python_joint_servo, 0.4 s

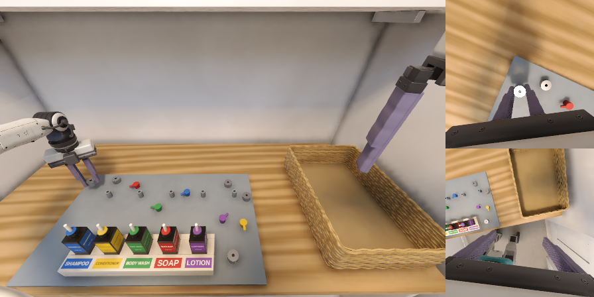R joints 140 36 -111 96 -50 97 -125, 405 -173 392, 0 0 -100, 0 -100 0, 128. L joints 74 75 -87 53 -86 77 30, 409 670 55, 0 1 -100, 80 -60 0, 29. Torso joints 401. Base. Head 20 37. Camera 152 30 563, 75 27 -60, 34 -94 0
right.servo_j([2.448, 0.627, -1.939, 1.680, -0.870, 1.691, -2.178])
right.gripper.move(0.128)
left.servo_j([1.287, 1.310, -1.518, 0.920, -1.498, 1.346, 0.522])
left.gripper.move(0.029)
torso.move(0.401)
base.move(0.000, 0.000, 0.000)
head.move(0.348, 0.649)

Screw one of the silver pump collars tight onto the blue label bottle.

left.servo_j([1.381, 1.557, -1.456, 1.380, -1.555, 1.492, 1.095])
left.gripper.move(0.021)
